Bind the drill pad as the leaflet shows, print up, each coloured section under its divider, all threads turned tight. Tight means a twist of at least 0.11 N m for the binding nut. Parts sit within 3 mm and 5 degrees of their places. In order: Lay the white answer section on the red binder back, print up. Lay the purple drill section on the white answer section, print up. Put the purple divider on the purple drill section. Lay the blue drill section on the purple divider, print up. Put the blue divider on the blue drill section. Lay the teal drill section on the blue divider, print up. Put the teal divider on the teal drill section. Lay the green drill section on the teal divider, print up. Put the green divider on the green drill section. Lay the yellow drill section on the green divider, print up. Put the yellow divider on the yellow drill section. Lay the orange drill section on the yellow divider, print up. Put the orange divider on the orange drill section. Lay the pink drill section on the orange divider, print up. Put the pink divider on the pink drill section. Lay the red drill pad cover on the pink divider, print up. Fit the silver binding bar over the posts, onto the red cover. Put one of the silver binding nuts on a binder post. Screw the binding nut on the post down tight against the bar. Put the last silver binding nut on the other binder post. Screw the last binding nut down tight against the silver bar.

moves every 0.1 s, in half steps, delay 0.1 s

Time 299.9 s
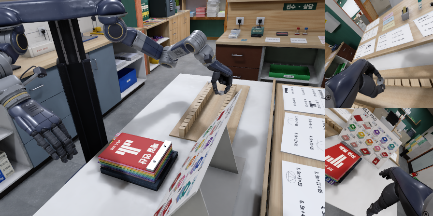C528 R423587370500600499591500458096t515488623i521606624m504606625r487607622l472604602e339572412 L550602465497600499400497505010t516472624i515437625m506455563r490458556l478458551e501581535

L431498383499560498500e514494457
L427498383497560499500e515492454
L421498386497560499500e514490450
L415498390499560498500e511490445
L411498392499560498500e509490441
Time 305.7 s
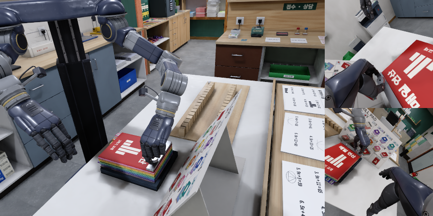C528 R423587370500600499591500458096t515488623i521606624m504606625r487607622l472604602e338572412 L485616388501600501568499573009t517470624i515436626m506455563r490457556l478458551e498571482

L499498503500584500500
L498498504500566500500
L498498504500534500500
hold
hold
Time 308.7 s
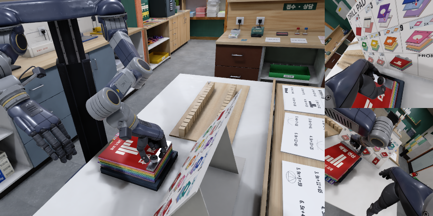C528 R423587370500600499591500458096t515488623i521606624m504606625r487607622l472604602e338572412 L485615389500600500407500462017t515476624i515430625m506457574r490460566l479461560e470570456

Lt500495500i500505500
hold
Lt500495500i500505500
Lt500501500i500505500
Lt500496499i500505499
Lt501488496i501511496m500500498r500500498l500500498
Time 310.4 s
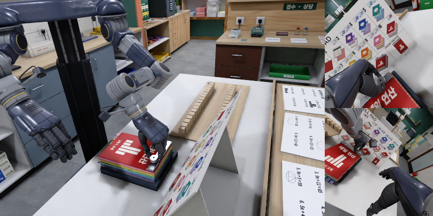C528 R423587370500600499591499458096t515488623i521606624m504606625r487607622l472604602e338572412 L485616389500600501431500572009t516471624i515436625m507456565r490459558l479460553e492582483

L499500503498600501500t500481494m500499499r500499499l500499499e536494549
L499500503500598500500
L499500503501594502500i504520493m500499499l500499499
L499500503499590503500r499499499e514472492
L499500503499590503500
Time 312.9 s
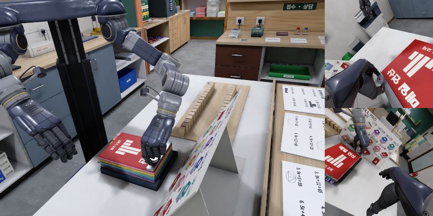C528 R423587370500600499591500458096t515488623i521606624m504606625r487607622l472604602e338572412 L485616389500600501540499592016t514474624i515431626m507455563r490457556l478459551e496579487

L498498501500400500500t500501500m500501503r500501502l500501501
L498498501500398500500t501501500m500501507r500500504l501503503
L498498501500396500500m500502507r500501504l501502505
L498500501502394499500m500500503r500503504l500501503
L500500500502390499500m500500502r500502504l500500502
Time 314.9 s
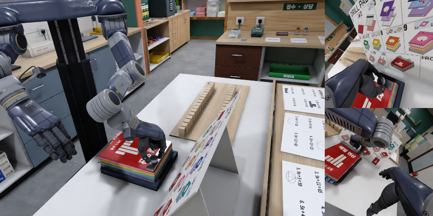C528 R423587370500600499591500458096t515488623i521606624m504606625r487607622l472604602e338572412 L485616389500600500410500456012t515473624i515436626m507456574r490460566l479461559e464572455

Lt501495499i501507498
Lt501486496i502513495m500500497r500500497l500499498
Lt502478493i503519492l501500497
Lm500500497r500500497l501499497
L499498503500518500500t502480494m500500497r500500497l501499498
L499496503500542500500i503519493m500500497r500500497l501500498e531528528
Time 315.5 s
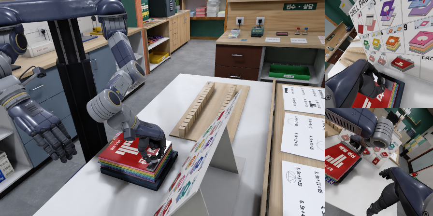C528 R423587370500600499591500458096t515488623i521606624m504606625r487607622l472604602e338572412 L485616389500600500410500457010t515472624i515437625m507456571r490460563l479460556e465574456

L502496503500568500500m500500497r500500497l500500498
L502498503500592500500
L502498503500604500500m500500497r500499497l500500498
L502498503500606500500e557538578
L499498503500606500500t500480494m500500497r500499498l500499498
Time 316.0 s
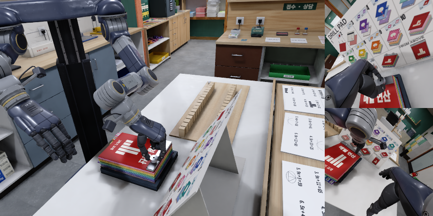C528 R423587370500600499591499458096t515488623i521606624m504606625r487607622l472604602e338572412 L485616389500600500405500532010t516472624i515437625m507456566r490459559l479460553e479586474

L499500503500606500500
L499500503500606500500t499481494m500499498r500499498e541510562
L500498504498606501500
L500498504498606501500m500499499r499499499l500499499
L500498504501604502500
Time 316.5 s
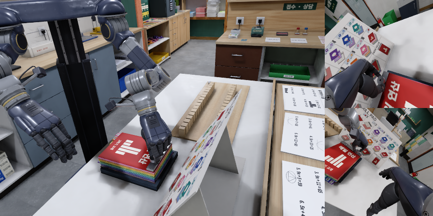C528 R423587370500600499591500458096t515488623i521606624m504606625r487607622l472604602e338572412 L485616389501600501476500597010t516470624i515436625m507455563r490458556l478459552e489588489

L500498504501602502500
L500498504499602503500t500484495r500499500
L500498504501600502500
L500498504501598502500
L500496504499576503500
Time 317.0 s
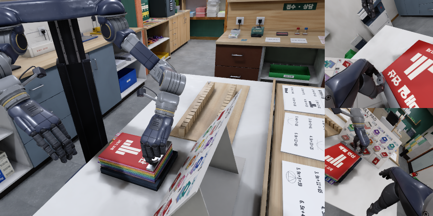C528 R423587370500600499591500458096t515488623i521606624m504606625r487607622l472604602e338572412 L485616389501600500565499576010t514470624i515436625m507455563r490457556l478458551e493577479

L500496504499536503500
hold
Li504522492
hold
Lt501492498i502511497
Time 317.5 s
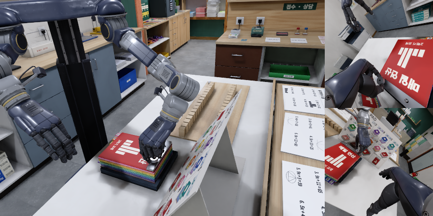C528 R423587370500600499591500458096t515488623i521606624m504606625r487607622l472604602e338572412 L485616389500600499582500557010t514470624i515436625m507455563r490457556l478458551e492574476

L500498504502496499500t501500500i499500500
L500498504502482499500t500501500i499498500
L500498504501460502500t500503500i500498500e510520529
L501500502501436502500t500504500i500497500
L501500502500414500500t500503500
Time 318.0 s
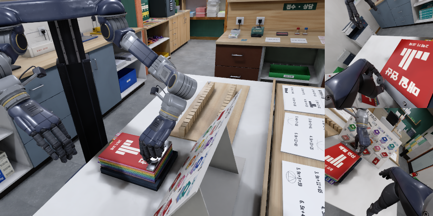C528 R423587370500600499591500458096t515488623i521606624m504606625r487607622l472604602e338572412 L485616389500600500569500573014t514473624i515432626m507455563r490457556l478458551e494578482

L498500501500402500500e480558542
L497498502500398500500
L498498501500396500500
L498498501500396500500t501500500m500501504r500502504l500500502
L497498499500394500500t501501500m499501506r500501504l501502505
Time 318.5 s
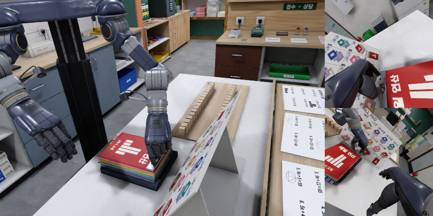C528 R423587370500600499591500458096t515488623i521606624m504606625r487607622l472604602e338572412 L485616389500600501483499599017t514475624i515430626m507455563r490457556l478458551e487590488

L500498500500392500500m499500506r500503504l500501503
L498498501502392499500m500500503r500501505l501502505
L498500501502392499500m500500502r500501505
L498500501502392499500m500500502r500499503e453460416
L498500504502392499500m500500502r500500502l500500502
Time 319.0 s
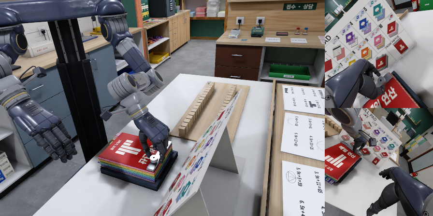C528 R423587370500600499591500458096t515488623i521606624m504606625r487607622l472604602e338572412 L485616389499600499408499539017t514475624i515430626m506456570r490460564l479461558e476587472

L498496504502394499500m500500502
L498498504503404501500t501500501m500500502r500500501
L498498504503418501500m500500502
L496498505502450499500m500500502
Lt500499500
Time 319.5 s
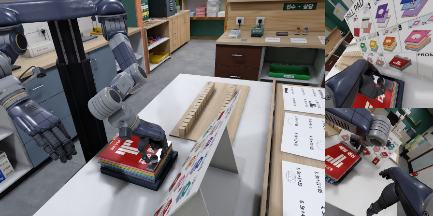C528 R423587370500600499591500458096t515488623i521606624m504606625r487607622l472604602e338572412 L485616389500600500411500455018t515476625i515430626m506456573r490460566l478461559e463572455

hold
hold
hold
hold
L502500503
hold
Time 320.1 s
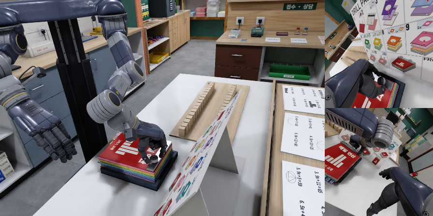C528 R423587370500600499591500458096t515488623i521606624m504606625r487607622l472604602e338572412 L485616389500600500412500453018t515476625i515430626m506456574r490460566l478461559e462572454

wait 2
Lt500494500i500508500
hold
Lt500499499i501508499
L500498504t500500499i501508499
Lt500492498i501507498
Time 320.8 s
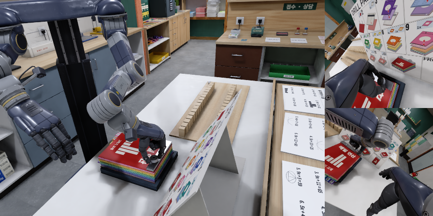C528 R423587370500600499591499458096t515488623i521606624m504606625r487607622l472604602e338572412 L485616389500600500412500453013t515475625i515437626m506456574r490460566l478461559e463572455

Lt501483496i502513496m500500498r500500498l501500498
Lt502476494i503519493m500500497r500500497
Lt502476493i504520493m500500497r500500497l501500497
L499498503500512500500i504520492m500500497r500500497
L501498502500536500500m500500497r500500497l501500498
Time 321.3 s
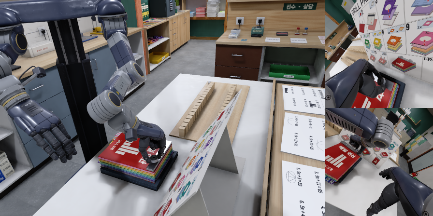C528 R423587370500600499591500458096t515488623i521606624m504606625r487607622l472604602e338572412 L485616389500600500411500454010t515473625i517438626m507456571r490460563l479461557e463573455

L501498502498564501500i502521492m500500497r500500497l500500498e542544545
L501498502498588501500m500500497r500500497l500500498
L499498503500602500500
L498498504500604500500t504478493m500500497r500499497l500499498
L498498504500606500500e549536576
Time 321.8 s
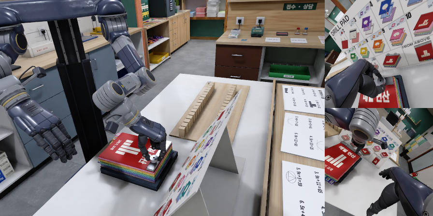C528 R423587370500600499591500458096t515488623i521606624m504606625r487607622l472604602e338572412 L485616389500600500403500525010t515472624i517438626m507456566r490460559l479461554e476587472

L497498502500606500500m500500497l500499498
L497498502500606500500
L498498504500606500500m500499498r500499499l500499499e538504552
L496498505501606502500
L496498505501604502500t501481494r499498499
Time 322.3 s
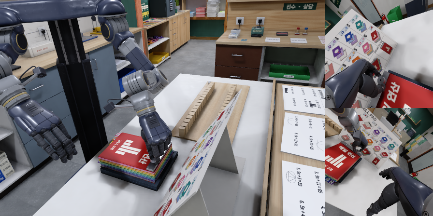C528 R423587370500600499591500458096t515488623i521606624m504606625r487607622l472604602e338572412 L485616389501600501468500595010t517470624i516436626m507455563r490459556l478459551e487590488

L498498504499602503500
L498498504499600503500
L499498505501600502500
L499498505501598502500
L497496506502582503500
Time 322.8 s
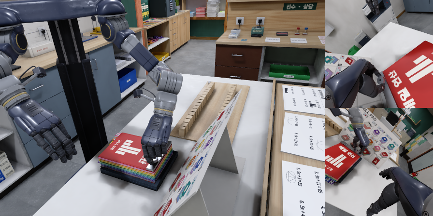C528 R423587370500600499591500458096t515488623i521606624m504606625r487607622l472604602e338572412 L485616389501600500558499581010t516470624i516436626m507455562r490457556l478459551e492580481

L497496506501544502500
L497496506501514502500
hold
hold
L499498503500500500500
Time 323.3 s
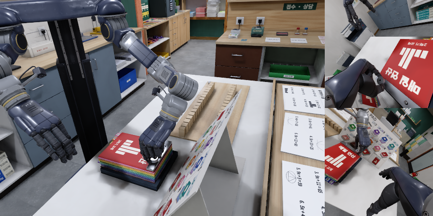C528 R423587370500600499591500458096t515488623i521606624m504606625r487607622l472604602e338572412 L485616389500600499579501561010t515470624i516436626m507455562r490457556l478459551e492576477

hold
hold
hold
L499498503500500500500
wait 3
L499498503500500500500
hold
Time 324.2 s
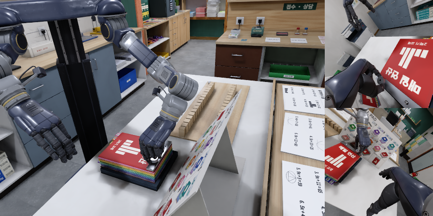C528 R423587370500600499591500458096t515488623i521606624m504606625r487607622l472604602e338572412 L485616388500600498579501561010t516471624i516437626m507455562r490457556l478459551e491576477

Lt504482495i503524491
hold
Lt503484495i503522492
L499498505502498499500t501492498i501510497
L500498507504494500500t499500500i500499500
L500498507505478501500t500501500i500498500
L499498505503456501500t501503500i500498500
L498500504500432500500t501504500i500498500
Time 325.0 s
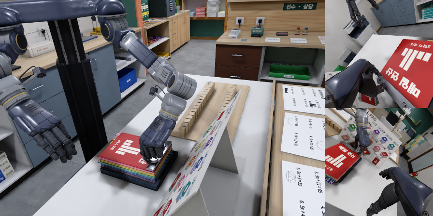C528 R423587370500600499591500458096t515488623i521606624m504606625r487607622l472604602e338572412 L485616389500600501568499574013t516472624i516433627m507455562r490457556l478459551e492579480

L499500503500412500500t500504500i499495499m500501504r500502502l500501502
L501498502500402500500t499502500m500501506r500502506l500501503
L498498501500400500500i499499499m500500506r500500505l501503504
L497498499500398500500i499501500m500500506r500500503l501501505
L497498499500396500500i500502500m500500505r500500502e474514483
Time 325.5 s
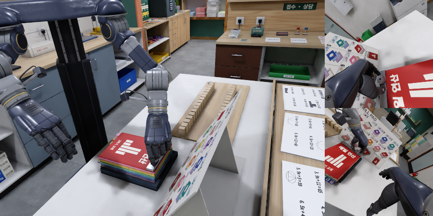C528 R423587370500600499591500458096t515488623i521606624m504606625r487607622l472604602e338572412 L485616389500600501485499599018t515476624i515429626m507456569r490459561l479461556e487590488

L497498502499394498500m500501504r500500502l500499503
L498498501499394498500m499500502r500500502l500500502
L498500501500394500500m499500502r500500502
L498500501503392501500m500500501r500500502e459466422
L498498501502392499500
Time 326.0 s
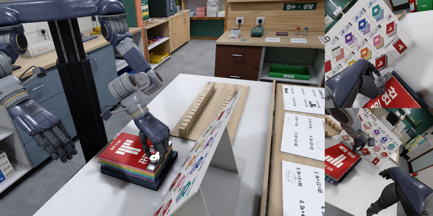C528 R423587370500600499591500458096t515488623i521606624m504606625r487607622l472604602e338572412 L485616389499600500409499542017t515476624i516430626m506456574r490459564l478461559e477588475

L499498503502394499500r500501501
L496498505503400501500r500501501
L496498505503408501500
L498498504502424499500
L498498504500458500500
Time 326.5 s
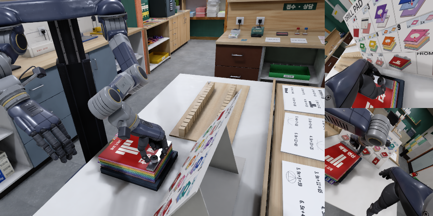C528 R423587370500600499591500458096t515488623i521606624m504606625r487607622l472604602e338572412 L485616389500600500410500456018t515476624i516430626m506456574r490460566l478461559e463573455

hold
hold
hold
Lt500495500i500506500
hold
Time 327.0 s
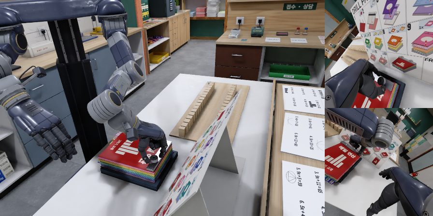C528 R423587370500600499591500458096t515488623i521606624m504606625r487607622l472604602e338572412 L485616389500600500413500451016t515475625i516431626m506456574r490460566l478461559e462572454

Lt500498500i500506500
Lt500501500i500507500
Lt500494499i500506499
Lt501486497i501511496m500500497r500500498l501500498
Lt502479494i503516494r500500497
Lt502479494i503517494m500500497r500500497l501499497
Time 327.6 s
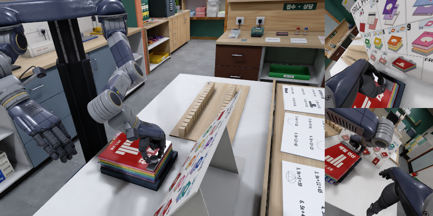C528 R423587370500600499591500458096t515488623i521606624m504606625r487607622l472604602e338572412 L485616389499600500412499452011t515473625i515437626m507456572r490460565l479461558e462572454

L499498503500506500500t502479494i503518494m500500497r500500497
L501498502500528500500i503519493m500500497r500500497l501500498
L501498502500556500500m500500497r500500497l500500498e537540539
L502498503499580498500t503479493i504520492m500500497r500500497l500500498
L502498503499598498500i504519493m500500497r500499497l500500498
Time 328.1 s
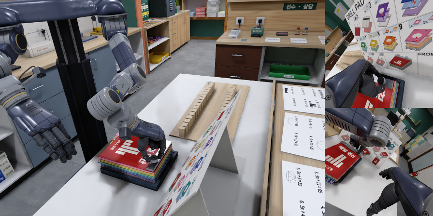C528 R423587370500600499591499458096t515488623i521606624m504606625r487607622l472604602e338572412 L485616389500600500402500479010t514472625i515437626m507456568r490460560l479460554e469580462

L501498502500604500500t503480494m500500497r500499497l500499498
L500498500500606500500t503479493i502520493m500500497l500499498e552538576
L498498501500606500500t503483495i501516494r500499498
L497498502500604500500t502489497i499510497m500499498l500499499
L497498502500604500500r500499499l500499499e538510557
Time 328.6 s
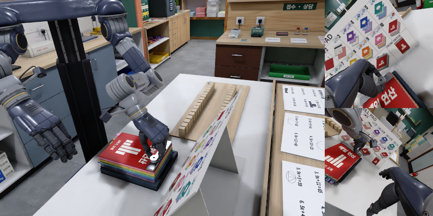C528 R423587370500600499591500458096t515488623i521606624m504606625r487607622l472604602e338572412 L486616389500600501428500569009t515471624i516437626m507456564r490459557l478459552e482591482

L497498502500606500500t501488497i502514496r500498499
L498498504501606502500t501486496i503517494
L496500505499604503500t501485495i503520493
L496498505499602503500t501483495i504522492
L496498505501600502500t501482495i504524492
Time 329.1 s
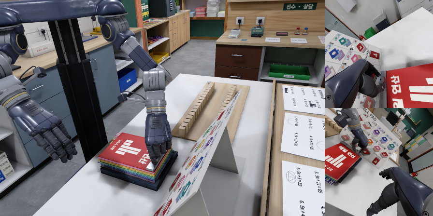C528 R423587370500600499591500458096t515488623i521606624m504606625r487607622l472604602e338572412 L485616389501600500517500599009t515469624i515435626m507455563r490457556l478458551e491587488

L496498505503600501500t502483495i504523492
L494498506501588502500
L495498508501552502500
L495496508501518502500
hold
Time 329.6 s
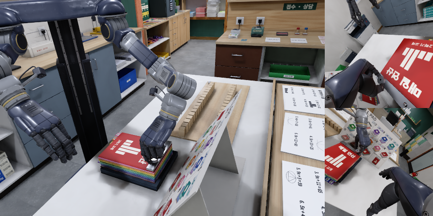C528 R423588370500600499591500458096t515488623i521606624m504606625r487607622l472604602e338572412 L485616388501600499576500565009t515469624i515435626m507455563r490457556l478458551e492577478

hold
L498498504500500500500
hold
hold
hold
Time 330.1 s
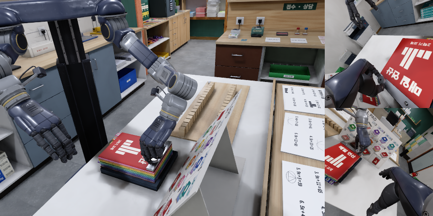C528 R423587370500600499591500458096t515488623i521606624m504606625r487607622l472604602e338572412 L485616388501600498576501565009t515469624i515436626m507455563r490457556l478458551e492577478

L499498503500500500500
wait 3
L499498503500500500500
hold
hold
Lt500483494i504523491
hold
L499498505503498501500t500491498i502512497
L496498509505496501500t501500500i500499500
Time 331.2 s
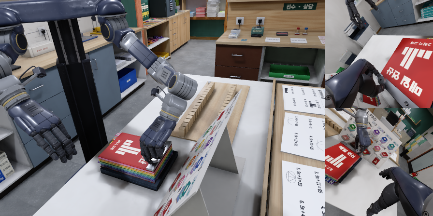C528 R423587370500600499591500458096t515488623i521606624m504606625r487607622l472604602e338572412 L485616388500600498576501565009t515470624i515436626m507455562r490457556l478458551e491577478

L496498509505484501500t501501500i500498500
L498498508503464501500t501502500i500498500
L499500505500438500500t501503500i500498500
L498500504500414500500t500504500i500497500m500501503r500501502l500501501
L499500503500400500500i500498499m500501507r500504503l501503503
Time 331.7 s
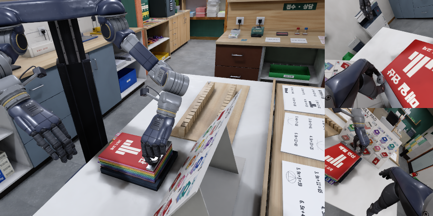C528 R423587370500600499591500458096t515488623i521606624m504606625r487607622l472604602e338572412 L485616389500600500540499592016t515474624i515430626m507455563r490457556l478458551e491585486

L498498501500396500500m500502507r500501505l500501504
L498498501500396500500i500501499m500501507r500501504l500501503
L497498499500396500500i500501500m499500505r499499505l500499504e472512480
L497498499500396500500m500500502r500501505l501501504
L498498501500394500500m500499502l501501504
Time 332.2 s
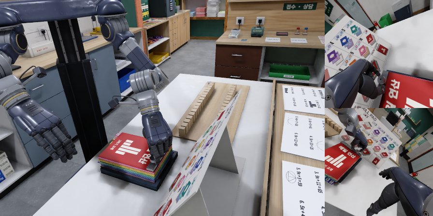C528 R423587370500600499591500458096t515488623i521606624m504606625r487607622l472604602e338572412 L485616389499600500447499585017t515475624i515430625m506457573r490459564l478460557e483591485

L499500503502394499500r500500502e462480432
L498500501502396499500r500500501
L498498501502396499500
L498498504502394499500
L498498504502400499500
